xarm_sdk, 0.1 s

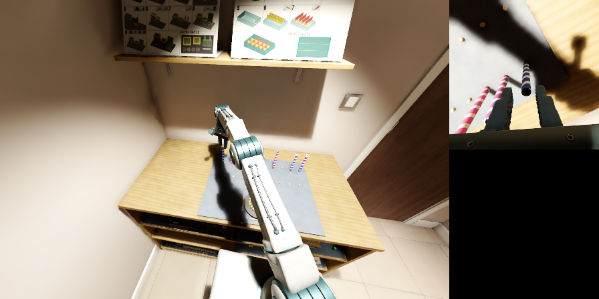R 692 316 960, 0 -1 -100, 42 91 -1, 28. Base. Camera 6 167 1549, 73 15 -66, 20 -98 0
arm.set_servo_cartesian([692.2, 316.2, 960.3, -179.4, 0.1, 155.0])
arm.set_gripper_position(213)
base.move(0.0, 0.0, 0.0)

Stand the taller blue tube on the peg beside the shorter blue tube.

arm.set_servo_cartesian([694.5, 317.7, 959.5, -180.1, 0.3, 155.1])
base.move(-0.2, 0.0, 0.0)
